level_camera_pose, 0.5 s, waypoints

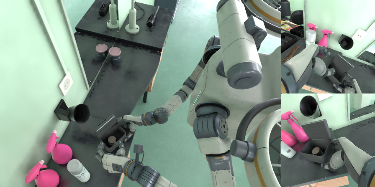R -53 913 354, -55 58 -60, -75 -1 66, 64, tips 15 10 125, 23 90 127, 6 89 125, -10 43 56, -22 42 51. L -79 768 249, -19 59 79, 97 0 23, 52, tips 15 -13 124, 24 -80 126, 6 -81 126, -10 -41 66, -21 -39 59. Camera 973, 4 84 55, 100 -5 0
R487728339445558440425499566064t500500500i500500500m500500500r500500500l500500500 L480692312481559579597500523052t500500500i500500500m500500500r500500500l500500500

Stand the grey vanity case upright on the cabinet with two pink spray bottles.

R487728339446558440425499566078t500486500i500508500m500511500r500499502l501499501 L480692312483559579598500521053t500501500
